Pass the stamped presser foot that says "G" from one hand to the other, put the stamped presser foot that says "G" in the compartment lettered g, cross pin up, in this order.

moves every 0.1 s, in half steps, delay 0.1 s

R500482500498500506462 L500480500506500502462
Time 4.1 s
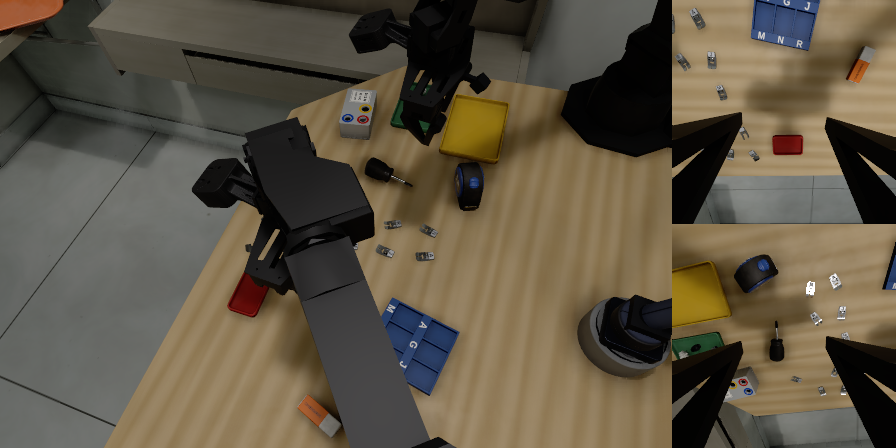C557 R526613360501600501455501411066 L485620310500600499455499411066

R493486502497502503500 L501482502504496499500
R483492508497506503500 L503488505503492497500
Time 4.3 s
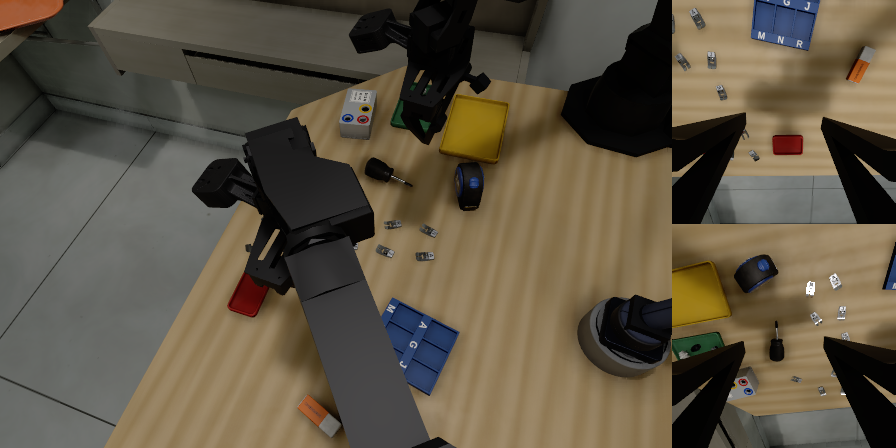C557 R526613360501600501455501411058 L485620310500600499455499411055

R459502520496518501500 L507494510500482492500
R431514532494534498500 L512500518497470487500
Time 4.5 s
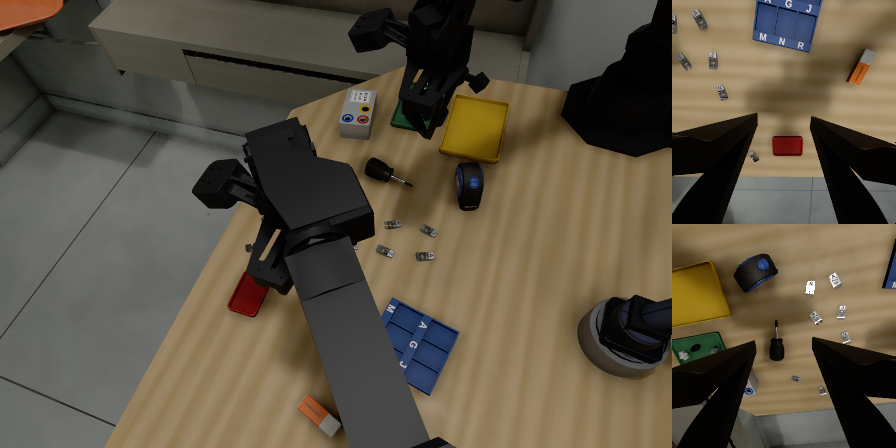C557 R526613361501600500454501411040 L485620310502600499457499410037

R408528547493558496500 L516508525497458481500
R395540556490578491500 L520514531499448475500
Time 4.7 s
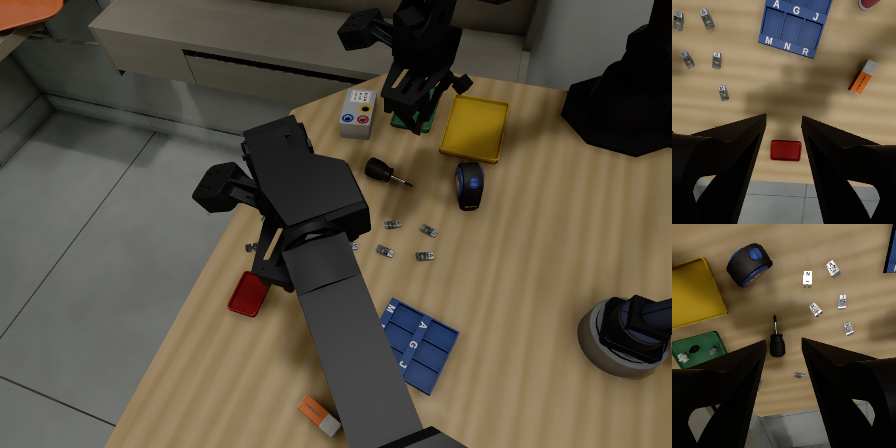C557 R521615363502600499446500416028 L486621311505600497464499407028

R393548557484594491500 L520516533501444473500
R398550552479602492500 L517514534503444474500
